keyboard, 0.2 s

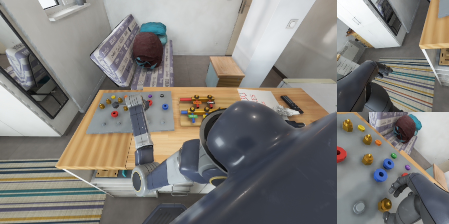R -165 591 514, 0 100 0, -7 0 100, 40, tips 15 19 124, 24 75 125, 6 74 125, -10 40 66, -21 39 59. L -507 486 -36, 0 100 0, 71 0 -71, 96, tips 15 12 123, 21 -106 124, 4 -106 125, -13 -107 122, -28 -104 102. Base. Head -45 48. Camera 1551, 0 74 67, 100 0 0

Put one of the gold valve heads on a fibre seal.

R> f15 s1
